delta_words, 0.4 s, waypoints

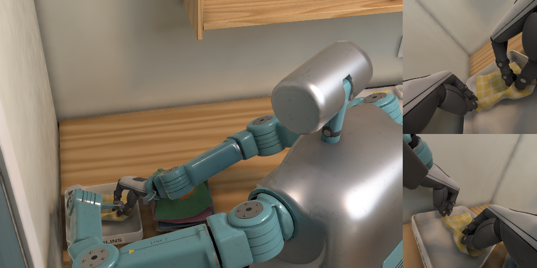R -213 1177 1093, -45 88 -14, -60 -18 78, 0, tips 16 39 125, 22 52 126, 8 52 125. L -313 1176 1072, -9 98 16, 46 18 -87, 0, tips 15 -42 124, 22 -51 126, 4 -41 120. Base. Camera 1234, 1 64 77, 100 -1 0

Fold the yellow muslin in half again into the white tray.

R right 1 down 1 near 2 tipaway 0t504535482i496475487m498489493 L right 1 near 3 tipaway 0t504470483i496526487m501502499 B500500500
